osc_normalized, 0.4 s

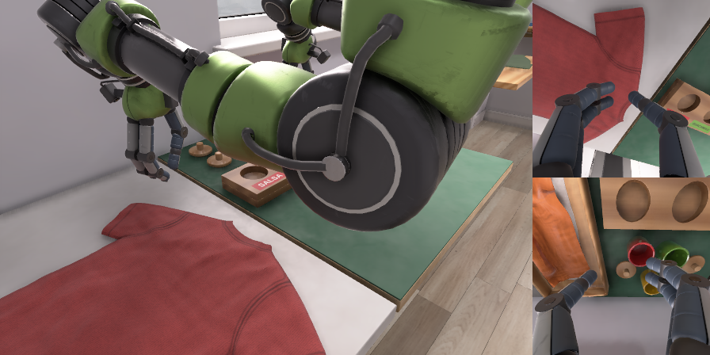R 581 -242 920, 12 0 -99, -4 100 0, 68, tips 0 -43 145, 12 42 147, -12 42 147. L 518 181 921, 0 0 -100, 28 -96 0, 19, tips 0 19 145, 12 -17 146, -12 -17 147. Base. Camera 71 435 1173, 58 -64 -50, -75 -66 -3

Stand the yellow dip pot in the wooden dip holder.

[-0.001, 0.002, 0.001, 0.000, 0.000, 0.000, -0.08, 0.000, 0.000, 0.000, 0.000, 0.000, 0.000, 0.000, 0.000, 0.000, -0.001, 0.002, 0.000, 0.000, 0.000, 0.000, 0.70, 0.000, 0.000, 0.000, 0.000, 0.000, 0.000, 0.000, 0.000, 0.000, 0.311, 0.620, -0.132]
